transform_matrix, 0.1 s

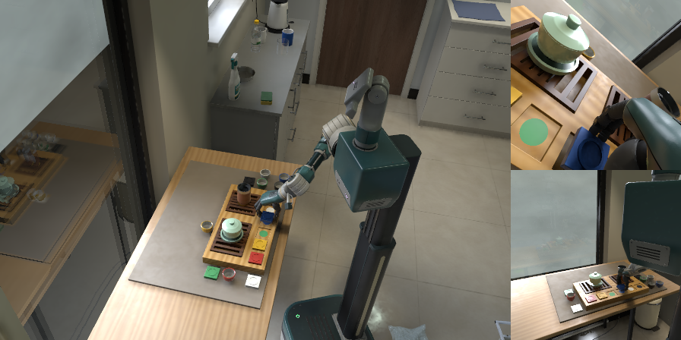R 274 -258 80, 2 -4 -100, 90 -43 3, 46, tips 15 16 124, 23 77 125, 6 77 125, -10 43 56, -22 42 51. Base. Camera 703 1066 1538, -20 -73 -66, -97 23 4
matrix: 0.435 0.900 0.017 0.274 0.900 -0.435 -0.035 -0.258 -0.024 0.030 -0.999 0.080; gripper: 0.046; thumb: 0.015 0.016 0.124; index: 0.023 0.077 0.125; middle: 0.006 0.077 0.125; ring: -0.010 0.043 0.056; little: -0.022 0.042 0.051
base: 0.000 0.000 0.000

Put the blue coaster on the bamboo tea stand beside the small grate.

matrix: 0.437 0.899 0.022 0.274 0.898 -0.435 -0.067 -0.257 -0.051 0.049 -0.998 0.068; gripper: 0.031; thumb: 0.016 0.041 0.119; index: 0.022 0.065 0.123; middle: 0.006 0.065 0.122; little: -0.021 0.041 0.051
